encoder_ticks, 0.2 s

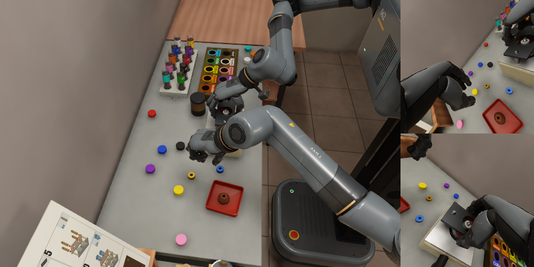R joints 62 35 -79 115 28 -86 94, 511 49 955, 1 0 -100, 100 3 1, 52, tips 16 9 123, 26 78 124, 6 77 125, -14 43 57. L joints 12 65 -18 126 53 -66 25, 537 257 993, -1 -1 -100, -94 35 1, 26, tips 17 -25 124, 25 -68 124, 6 -68 125, -13 -40 67. Torso joints 703. Base. Camera 472 717 1642, 12 -64 -76, -99 -16 -2
2757,2449,1146,3359,2371,1068,3113,52,16,9,123,26,78,124,6,77,125,-14,43,57,2185,2791,1845,3478,2651,1301,2336,26,17,-25,124,25,-68,124,6,-68,125,-13,-40,67,703,0,0,2048

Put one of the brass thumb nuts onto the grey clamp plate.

2755,2447,1139,3354,2365,1074,3117,37,19,31,122,26,68,124,6,67,122,-13,43,57,2184,2792,1845,3479,2650,1301,2336,26,17,-25,124,25,-68,124,6,-67,124,-13,-40,67,703,0,0,2048
